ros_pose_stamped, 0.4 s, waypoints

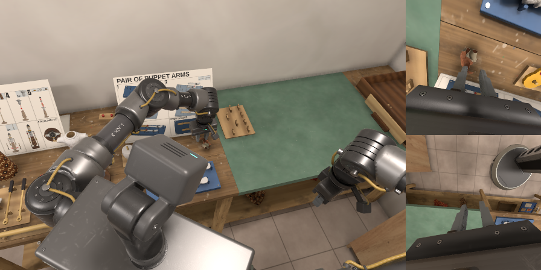R 421 -330 312, 0 0 -100, -84 54 0, 28. L 647 145 49, 6 6 -100, -69 73 0, 28. Base. Camera -42 -122 1047, 56 22 -80, 41 -91 5
right_pose: {position: {x: 0.4206, y: -0.3302, z: 0.3119}, orientation: {x: -0.480, y: 0.877, z: 0.001, w: 0.001}}
right_gripper: {position: 0.0276}
left_pose: {position: {x: 0.6475, y: 0.1451, z: 0.0485}, orientation: {x: -0.369, y: 0.928, z: 0.015, w: 0.040}}
left_gripper: {position: 0.0276}
base: {forward: 0.0000, left: 0.0000, turn_left: 0.000}

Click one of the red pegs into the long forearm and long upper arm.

right_pose: {position: {x: 0.4204, y: -0.3303, z: 0.3119}, orientation: {x: -0.480, y: 0.877, z: 0.000, w: 0.001}}
left_pose: {position: {x: 0.6479, y: 0.1450, z: 0.0914}, orientation: {x: -0.369, y: 0.928, z: 0.016, w: 0.039}}
